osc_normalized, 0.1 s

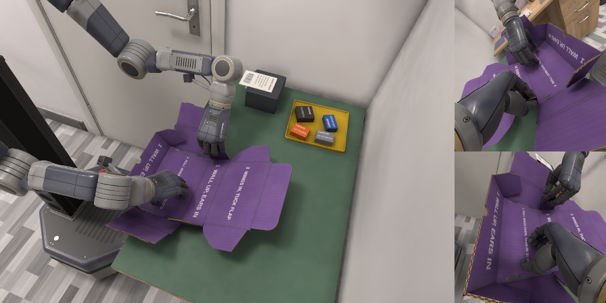R 493 -65 837, -5 3 -100, 44 90 1, 40, tips 16 18 124, 21 73 125, 5 73 124, -12 76 122, -27 78 109. L 553 102 876, 0 0 -100, -1 100 0, 0, tips 15 -37 124, 21 -49 125, 4 -50 125, -13 -50 122, -28 -50 110. Base. Camera 779 -390 1605, -19 56 -81, 94 35 2

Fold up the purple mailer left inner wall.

[0.000, 0.000, 0.000, 0.000, 0.000, 0.000, 0.47, 0.000, 0.000, 0.000, 0.000, 0.000, 0.000, 0.000, 0.000, 0.000, 0.000, 0.000, 0.000, 0.000, 0.000, 0.000, 0.000, 0.000, 0.000, 0.000, 0.000, 0.000, 1.00, 0.000, 0.000, 0.000, -0.001, 0.006, 0.002, 0.000, 0.000, 0.000, 0.000, 0.000, 0.000, 0.000, 0.000, 0.000, 0.000, 0.000, 0.000]
